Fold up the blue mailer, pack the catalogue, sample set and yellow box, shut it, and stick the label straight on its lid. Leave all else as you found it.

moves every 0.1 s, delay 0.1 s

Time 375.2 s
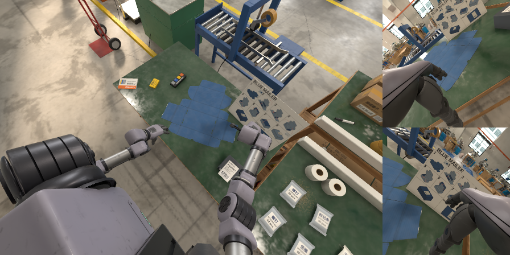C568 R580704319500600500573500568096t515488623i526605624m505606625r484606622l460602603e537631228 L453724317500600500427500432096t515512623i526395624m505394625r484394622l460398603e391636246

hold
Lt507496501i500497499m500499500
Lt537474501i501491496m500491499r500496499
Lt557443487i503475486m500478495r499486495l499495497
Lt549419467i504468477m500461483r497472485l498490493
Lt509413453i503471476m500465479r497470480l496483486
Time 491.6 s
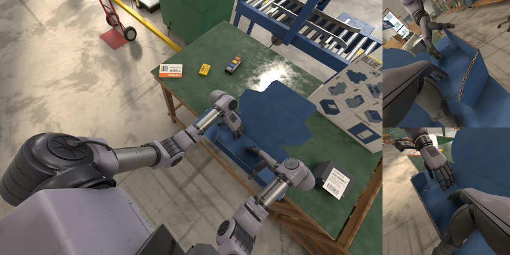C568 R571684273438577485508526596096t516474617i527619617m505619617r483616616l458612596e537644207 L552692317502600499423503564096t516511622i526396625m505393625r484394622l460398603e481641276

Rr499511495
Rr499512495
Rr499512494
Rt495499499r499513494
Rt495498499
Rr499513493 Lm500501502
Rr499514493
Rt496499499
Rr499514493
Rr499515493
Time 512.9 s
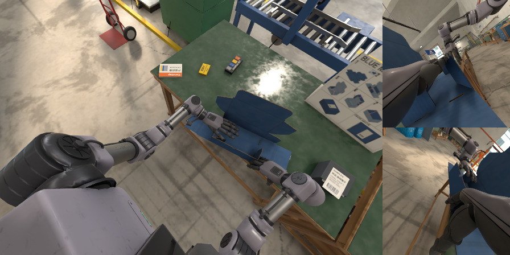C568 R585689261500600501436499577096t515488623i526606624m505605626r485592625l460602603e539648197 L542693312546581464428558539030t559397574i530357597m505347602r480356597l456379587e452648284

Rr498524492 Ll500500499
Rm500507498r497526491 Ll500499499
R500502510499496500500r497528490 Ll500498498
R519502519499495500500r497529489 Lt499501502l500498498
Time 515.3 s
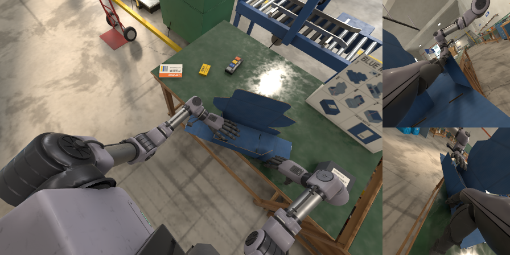C568 R604689262501600500435500576096t515488623i526606624m505606625r484606622l460602603e556640200 L542693312545582465427556539030t555397574i530357597m505347602r480356597l456379586e453648282

R471501520 Lt505502501l500501501
R484501525 Lt504502501l501502502
R492501523 Lt503502501l500499499
R492502516m500506499r499509497 Lt504502501l500497496
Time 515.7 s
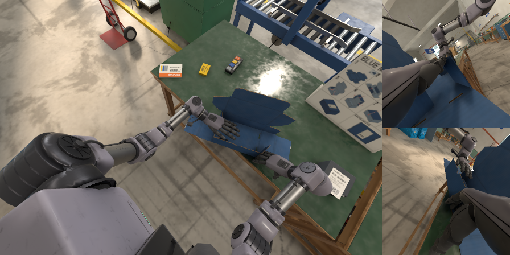C568 R594689269501600500432500574096t515488623i526606624m505601626r485599624l460601604e548641206 L542694312545582465427557539029t553396574i530357597m505347602r480356597l456381589e452648283

Rm500509498r499511497 Lt504502501l499496495
Rm500510498r499513496 Ll500498496
Rm500511498r499514496 Lt504501501l500498496
Rm500512497r499515495 Lt503501501l500498496
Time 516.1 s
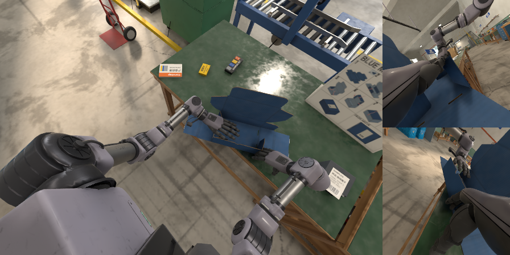C568 R594689272500600501433500574096t515488623i526606624m505600626r485599624l460602603e548640208 L542694312545582464428557539028t551395574i530357597m505347602r480356597l456379587e452648283

R490498500501499501500m500512497r499515495 L495513495t501500501l500498496
R484492493503501503500m500512497r498516494 L495511496l500498495
R484480489507501505500t500503501i500497501m500501499r500505497l501498501 L496508496501502503500t502501500
R490467490512500506500t500505501m500498500r500502498 L498506496l500501498
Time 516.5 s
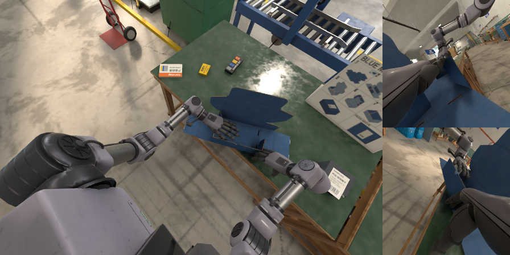C568 R592688270499600502435498576096t515488623i526606624m505606625r484601623l460602603e547642205 L542693311545582464428557539028t552395575i530357597m505347602r480356597l456378586e452648283

R500458489513500506500t500514503i500493502m500492501r501492501l501496502 L503497499t503502500l500500501
R504455489514501506500t500530503i499484503m500488501r501494501 L503493500500502500500
R501470480515501506500t501530503i499483503m500488501r501492500l501495503 Lt502501500l500501503
R496496462518499505500t500492498i500504499m500501500r500499500l499504498 L499501499t501499500l500501501
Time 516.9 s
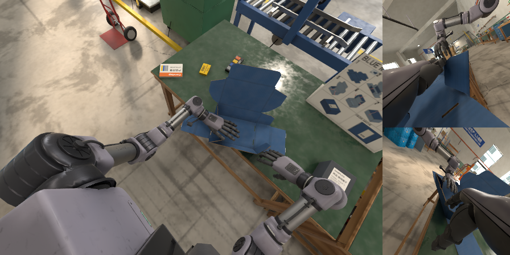C568 R590671266491597521437478575080t515503626i525597627m505601625r484601622l461598605e550645193 L542694311543583463428556541029t553396575i530357597m505347602r480356597l456377584e453648283

R494516450519499505500t500483497i501508497m500501499r500497500l499502499 L499505498t501499500
R493525448517499504500t500486497i500504497m500498499r500495500l500501500 L499506498t500499500
R493528452514499503500t500502499i499494499m500492500r501491500l501495502 L500505500t501500500
R493530456512500503500t500503500i499491500r500495500l502493503 L499505501501500500500t502501500
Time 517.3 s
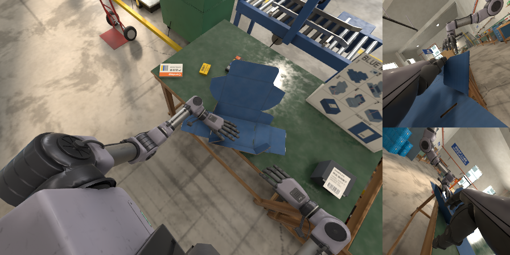C568 R588672251485590542438459567080t515501625i525596626m505598625r485597622l461600604e552646160 L541694310543583463428556541029t555396574i530357597m505347602r480356597l456378585e453648283

R493529455510500503500t500504500i499494500m500495500r500495500l501497501 L499505500
R493526453509499502500i500496500m500495500r500496500l500499501 L499506499
R495519464507499501500t500503500l501497501 L500504500
R497509483t500509500i500494500l501494502 L501502500
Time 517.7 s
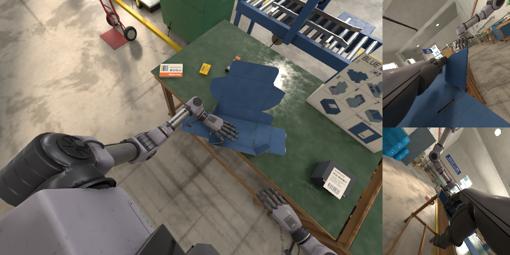C568 R584686229482579558439444557067t515505625i524587625m505589625r486588622l462594607e552639139 L541697310543583463428555541029t556396574i530357597m505347602r480356597l456378585e454648283

R499503497501500501500t501523498i499487499m500494499l501493502
Rt500499500i500501500m500499500l501496501 L500500501
R500500500m500501500 Lt499499500
hold
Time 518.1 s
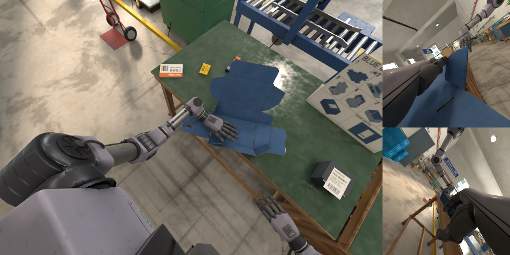C568 R583688225481577561440442555046t516520624i523579625m505584625r486587622l464587609e552638136 L541697310543583464428555541029t556397574i530357597m505347602r480356597l456378585e454648283

hold
R501501502 L501500500t498499500
Lt496499500
hold
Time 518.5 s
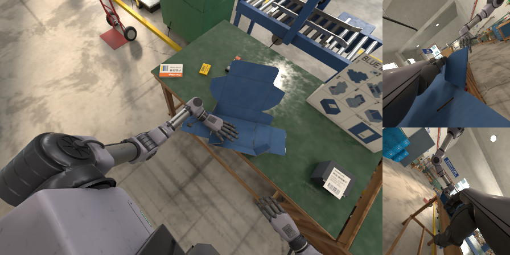C568 R584688225481577560440442555063t515508625i524586625m505586625r486587622l464586609e552638136 L541697310543583464428555541029t556396574i530357597m505347602r480356597l456378585e454648283

Lt502501500
R500500500
Lt503501500
Lt502501500
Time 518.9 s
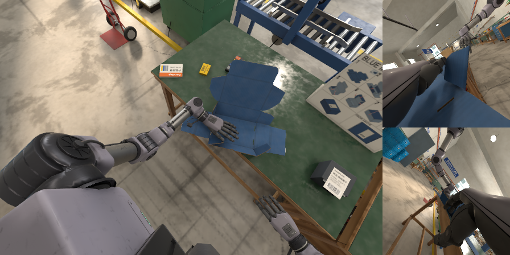C568 R584688225481577560440442555063t515508625i524586625m505586625r486587622l464586609e552638136 L541697310543583464428555541029t554396574i530357597m505347602r480356597l456378585e454648283

L500499500
L500491500
L500482500t502501500
L500474500t501500500
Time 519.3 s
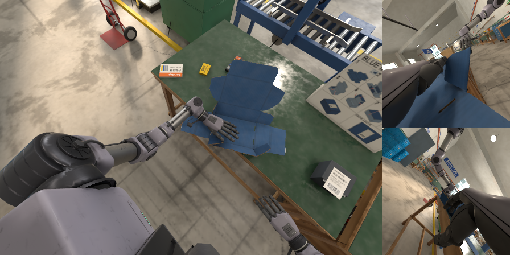C568 R584688225481577560440442555063t515508625i524586625m505586625r486587622l464586609e552638136 L541696310543583464428555541029t555396574i530357597m505347602r480356597l456378585e454648283

L500469500t500499500
L500464500
L500464500
L500477500t500500501
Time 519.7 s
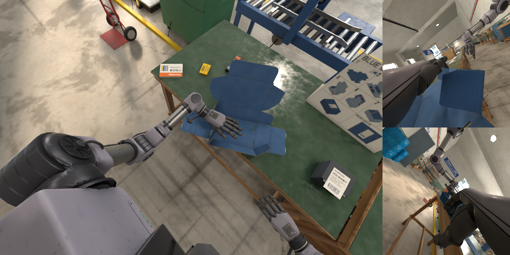C568 R584688225481577560440442555063t515508625i524586625m505586625r486587622l464586609e552638136 L541682310543583464428555541029t557396574i530357597m505347602r480356597l456378585e450649282

Lt498499500
Lt499500500
Lt501500500
Lt501500500
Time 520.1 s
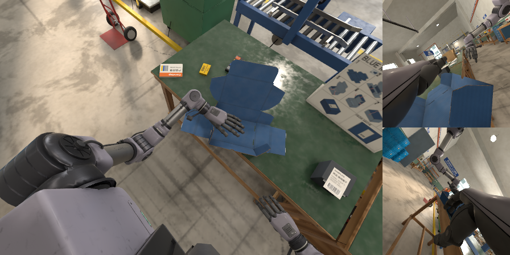C568 R584688225481577560440442555063t515508625i524586625m505586625r486587622l464586609e552638136 L541676310543583464428555541029t555396574i530357597m505347602r480356597l456378585e449649282

Lt500500501
Lt499500500
L500500501t501500500
Lt500500499
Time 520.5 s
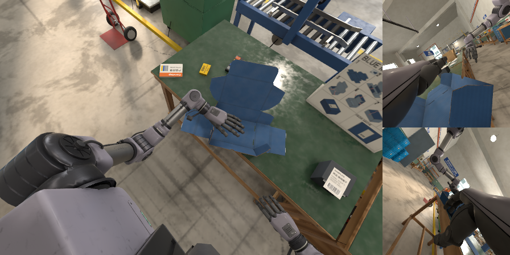C568 R584688225481577560440442555063t515508625i524586625m505586625r486587622l464586609e552638136 L541676310543583464428555541029t556396575i530357597m505347602r480356597l456378585e450649282

hold
Lt499500500
hold
R498496505497500499500 L498497499498496502500
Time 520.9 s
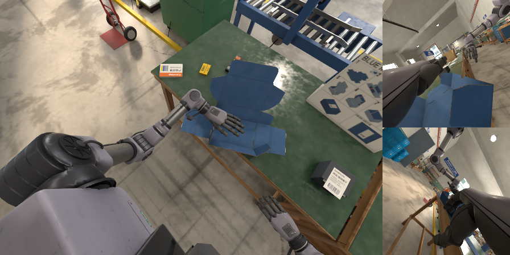C568 R584688225481577560440442555063t515508625i524586625m505586625r486587622l464586609e552638136 L541676311543583464428555541029t556396574i530357597m505347602r480356597l456378585e450649283

R495490515493500497500 L495491496493489506500
R492486521490500497500 L491489495490485509500
R492485523489500497500 L490488495489484510500
R493485523489500496500 L490487495489484509500
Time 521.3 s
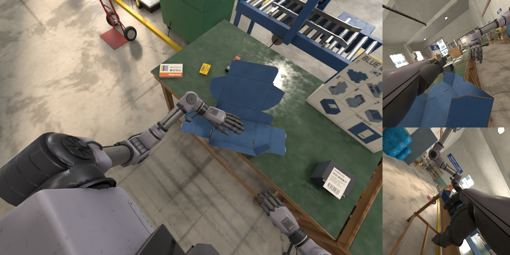C568 R582685230483583553438449560063t515507625i524586625m505586625r486587622l464586609e550640139 L539673309541583462419552526029t555396574i530357597m505347602r480356597l456378585e445650279

R493485523489500496500 L491487495490484509500
R492485523488500496500 L490488495489483510500
R492485523488500496500 L491488495489483510500
R493485523489501497500 L491488495490484509500
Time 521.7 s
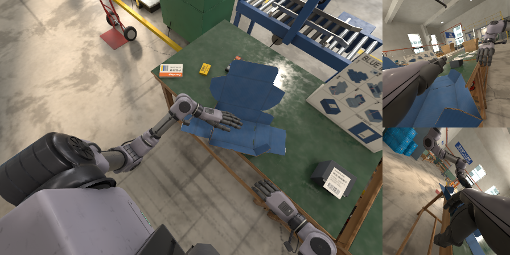C568 R579678240488592537436465568063t515507625i524586625m505586625r486587622l464586609e545647152 L535667307539582458409541495029t555396574i530357597m505347602r480356597l456378585e437652272

R493485523489501497500 L491488494490484509500
R494488518491500497500 L492491495491488507500
R497494508 L496496498496495503500
hold
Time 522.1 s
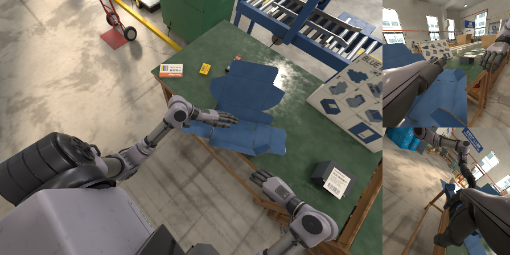C568 R576672249493597522435479573064t515507625i524586625m505586625r486587622l464586609e539651172 L531662305538581455409526469029t555396574i530357597m505347602r480356597l456378585e435653265

L501500499
hold
L500500501500500500500 B501498503
B503491513
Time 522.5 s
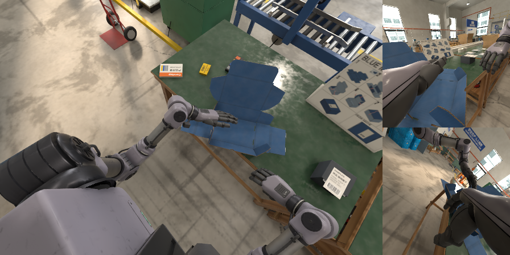C568 R576672249493597522435479573064t515507625i524586625m505586625r486587622l464586609e538651173 L531662304538581455409525468029t555396574i530357597m505347602r480356597l456378585e435653265

B507481528
B511471542
B514463553
B516458561
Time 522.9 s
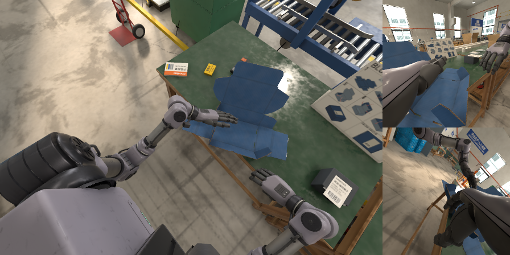C568 R575672249493597522435479573064t515507625i524586625m505586625r486587622l464586609e539651173 L530662305538581455409525468029t555396574i530357597m505347602r480356597l456378585e435653264

B519453569
B520452571
B520451571
B519454567
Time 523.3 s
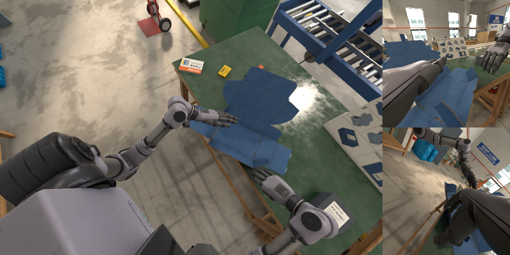C568 R576672249493597521435479573064t515507625i524586625m505586625r486587622l464586609e538651173 L531662304538580455409525468029t555396574i530357597m505347602r480356597l456378585e435653265

B517459561
B514466552
B510473540
B507481527
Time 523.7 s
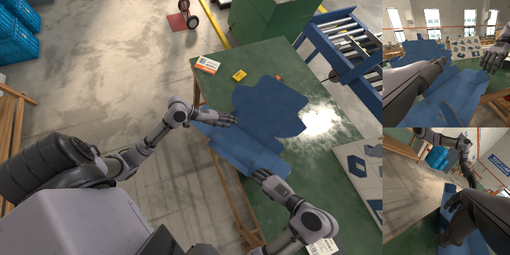C568 R576672249493597521435480573064t515507625i524586625m505586625r486587622l464586609e538651173 L531662304539580455409526468029t555396574i530357597m505347602r480356597l456378585e435653265

B503491513
hold
hold
hold
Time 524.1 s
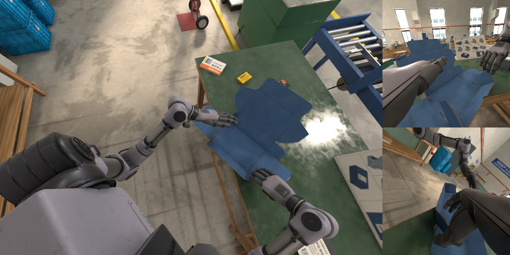C568 R576672249493597522435479573064t515507625i524586625m505586625r486587622l464586609e538651173 L531662304538580455409525468029t555396574i530357597m505347602r480356597l456378585e435653264

hold
hold
hold
hold
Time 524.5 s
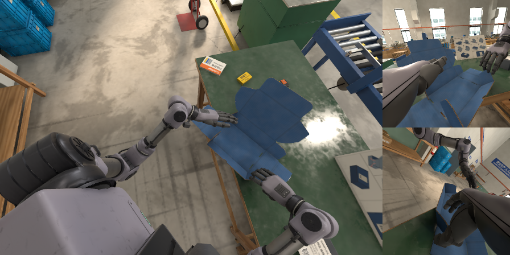C568 R576672249493597522435479573064t515507625i524586625m505586625r486587622l464586609e538651173 L531662304538580455409525468029t555396574i530357597m505347602r480356597l456378585e435653264

Rt500499500i500502500
Rt500494500i501507501m500504501r500502500l500501500
Rt500487500i501512501m500511501r499507501l499504499
Rt500483499i501512500m500517500r499513501l498508497
Rt500487498i501511498m500515499r499515500l498511496
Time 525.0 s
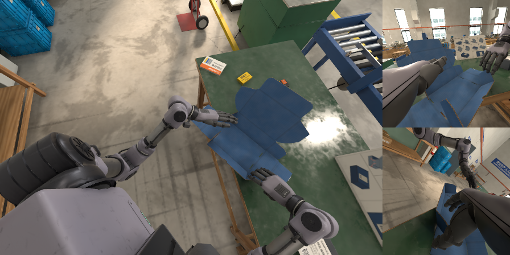C568 R576672249493597522435479573083t515498625i525597627m505594626r485592622l463589609e538651173 L531662304538581455409525468029t555396574i530357597m505347602r480356597l456378585e435653264

Rr499512499l498509496
Rl499506497
Rl499503498
hold
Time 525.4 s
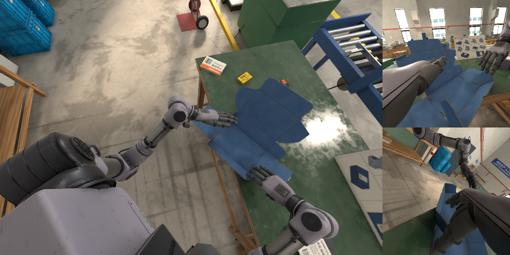C568 R576672249493597522435479573096t515488623i526605625m505606625r484606622l461598605e538651173 L531662304538580455409525468029t555396574i530357597m505347602r480356597l456378585e435653264

Lt507504502
Rl499504498 Lt526528514i500503503m500503502r500501501
Lt525566532i499507505m500510504r500504503l500499499
Lt493600540i499509506m500514503r501505503l499498498
Lt444608523i499507504m500512500r501509503
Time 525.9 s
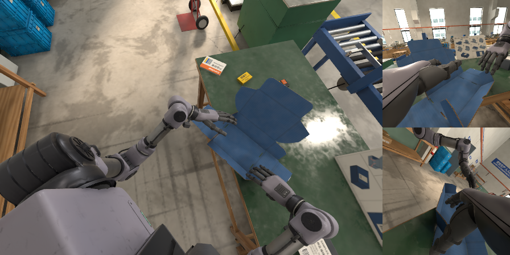C568 R576672249493597522435479573096t515488623i526605625m505606625r484606622l460601604e538651173 L531662304538581455409525468065t582439597i530363602m505355606r480359599l456378585e435653264

Lt436579502r500505501
Lt457542488m500505499l500499499
Lt487515490r500502500l500499498
Lt495504495
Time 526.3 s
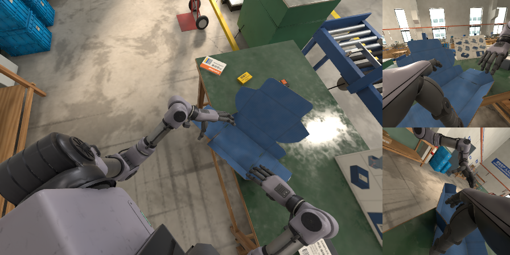C568 R576672249493597522435479573096t515488623i526605625m505606625r484606622l460602603e538651173 L531662304538580455409525468096t519536609i529368604m505366605r481365601l455376582e435653264

Ll500499499
R501500501 Li500501501m500501501r500501501l500500501
R508505517496500499500 L500499496500501498500t499498501i499505504m500504504r500504504l501503505
R518511537491501497500 L500499491499502496500t499496503i499506506m500506506r501506506l501505506
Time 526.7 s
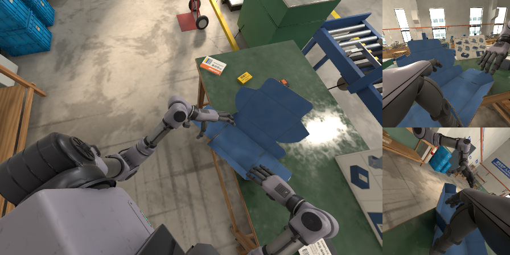C568 R576672250494598521435480573096t515488623i526605625m505606625r484606622l460602603e539651173 L531662304538580455409526468096t516538607i529368605m505367606r481368602l455375582e435653265

R521514550488501496500 L500498490499502495500l501504506
R519515551488500496500 L500498489499502495500t500494504i499505504m500505504r501505505l501505505
R517518548490499496500 L499499486499502495500t500493507i499506505m500507506r501507506l501506507
R514520544493500497500 L500499487499502494500t500490507i499506505m500509507l501505505
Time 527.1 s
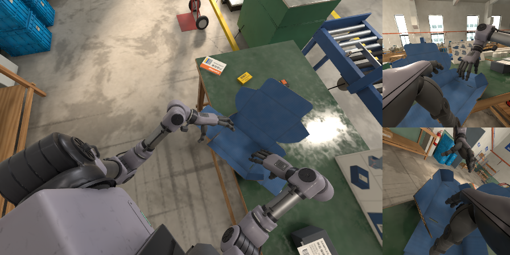C568 R585679270497600505435495575096t515488623i526605624m505606625r484606622l460602603e541646202 L531661299542577452410532471096t515532611i528375611m505374612r482374609l457383591e433653261

R509522530 L500499487499502495500t500489507i499508506m500511508r501507505l501505504
R504523513 L500498487499503495500t500490505i499509506m500511507r501506504l501505504
R502525503 L500499486499503495500i499511506m500511506r501508505l502507505
R500523500 L499500488499502495500i499511506m500505503r501509506l502508506
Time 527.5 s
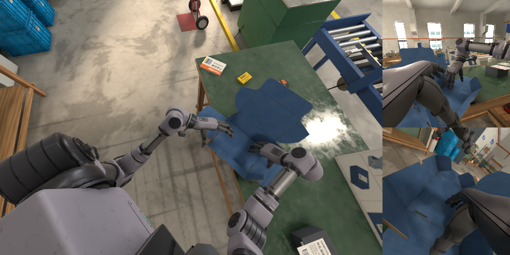C568 R588689280499600500435499576096t515488623i526605624m505606625r484606622l460602603e545638214 L531660293547573450412539474096t515520620i527385619m505387622r483383616l458389597e431653257

R500514500500500499500 L500499493499501496500t500498501i500504503m500504503r501505503l501504503
R500511498 Lt500497501i500502502r501505503l501504503
Rm500500502 L499500500i500502501m500502501r500504502l501503502
Lt500497501
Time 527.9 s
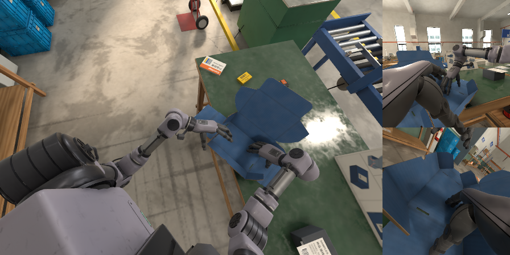C568 R588692281499600502434498575096t516488623i526605624m505607624r484606622l460602603e546638214 L531660291549570449413542475096t516515622i526392623m505393625r484391621l460396602e429653255

Rt499500500m500500503 Li500502501m500502500
Lt500492502i500504502m500503501
Lt499499501i500501500m500499500
Rt498500500 Lt499496501i500502501m500501500
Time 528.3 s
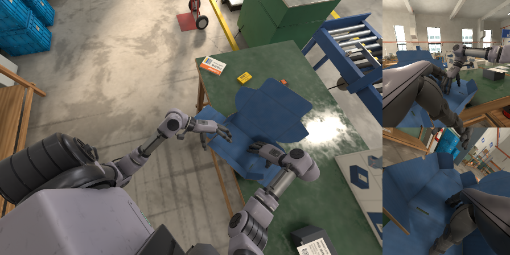C568 R589692281499600503434497575096t516488623i526605624m505607625r484606622l460602603e546638214 L531660290549570449413542475096t516510623i526396625m505395626r484393622l460398603e429653255

Rm500499502 Lt500501500r500502500l500502501
Lt500502500i500498500m500499500r500501500l500500501
Lr500499500
Lr500499500
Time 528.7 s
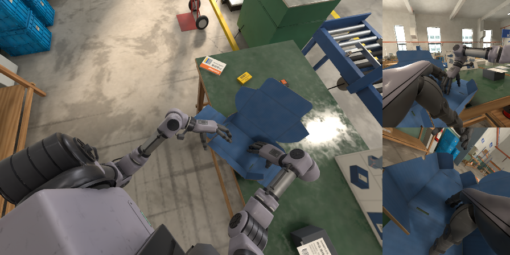C568 R589692281499600503434497575096t516488623i526605624m505607625r484606622l460602603e546638214 L531660290549570449413542475096t515512623i526395625m505394626r484395622l460398603e429653255

L499505499500501500500
Rt497500500 L502519498500502500500
Rm500499503 L504531497500503500500
L505535496500503500500
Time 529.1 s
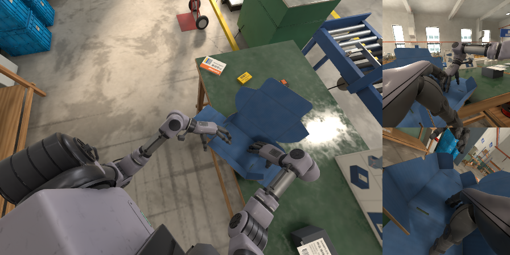C568 R589692281499600503434497575096t516488623i526605624m505607625r484606622l460602603e546638214 L532666290548570448413542477096t515512623i526396625m505393626r484394622l461399604e430653255

L507530500500503501500
L513521507500504502500
L519510514499505505500
Rm500498501 L522503516499507512500
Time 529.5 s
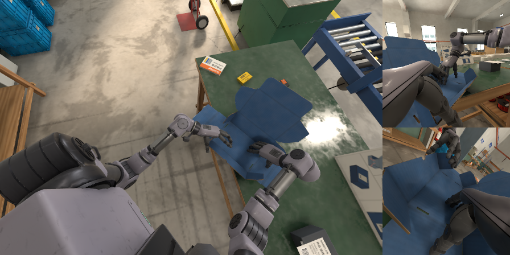C568 R589691281499600503434497575096t515488623i526605624m505607626r484606622l460602603e546638214 L535677290545571445411541481096t515512623i526396625m505393626r484394622l461399604e436653256

L521501515498507518500
Rt498499500 L517502511498506522500
L511504505498505524500t497498501
L506506501498504525500t497497501
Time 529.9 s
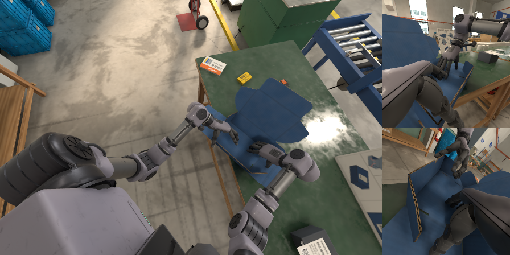C568 R589692281499600503434497575096t515487623i526605624m505606625r484606622l460602603e546638213 L544678296517577438401513490096t516514622i526396625m505393626r484394622l461399604e455652264

L502506500498503525500t497497501
L499506501499501525500
L498508501499500523500
L498512500499501517500
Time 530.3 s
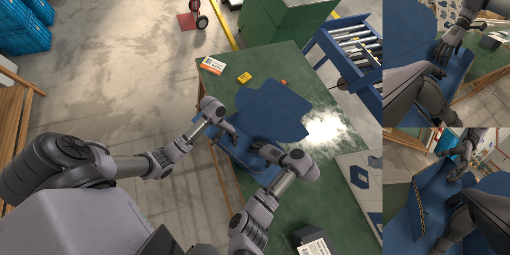C568 R589692281499600503434497575096t515488623i526605624m505607625r484606622l460602603e546638214 L543681296487575436403477493096t514512623i526396625m505393626r484394622l461399604e471648266

L498512500500501511500
L497510500t500498501r500499500
Rt497500500 L494510499r500497500
Lr500495499
